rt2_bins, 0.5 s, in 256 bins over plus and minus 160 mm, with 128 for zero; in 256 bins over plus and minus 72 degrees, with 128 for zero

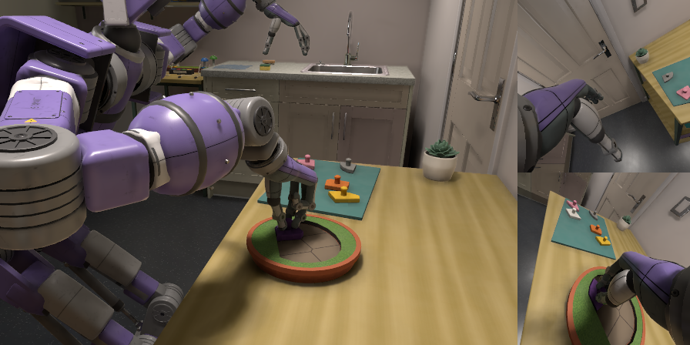R 445 -163 46, 2 1 -100, 72 70 2, 6, tips 15 35 125, 24 56 126, 6 56 126, -10 40 63. L 426 499 278, 0 0 -100, -100 0 0, 96, tips 15 12 123, 21 -106 124, 4 -106 125, -13 -107 122. Base. Camera 441 -824 381, -7 93 -35, 100 7 1

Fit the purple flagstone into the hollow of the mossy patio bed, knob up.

0 128 128 131 128 128 128 219 128 122 129 128 134 129 128 134 129 128 128 128 128 128 128 128 128 128 0 128 128 128 128 128 128 128 128 128 128 128 128 128 128 128
